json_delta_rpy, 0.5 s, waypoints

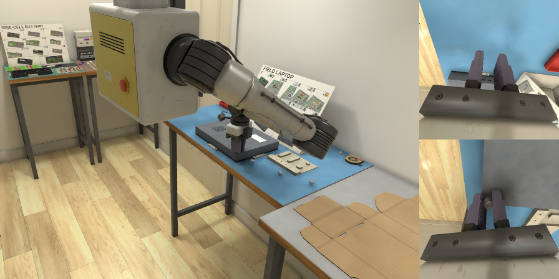R 345 -54 58, 0 0 -100, 98 20 0, 14. L 478 389 125, 0 0 -100, 100 -8 0, 21. Base. Camera -433 -840 624, 57 70 -44, 79 -62 3

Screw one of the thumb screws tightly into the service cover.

{"right": {"position": {"x": 2.8, "y": -23.1, "z": -1.5}, "rotation": {"roll": 0.0, "pitch": 0.0, "yaw": -11.5}, "grip": 0.31}, "left": {"position": {"x": 0.4, "y": 0.3, "z": 0.2}}}
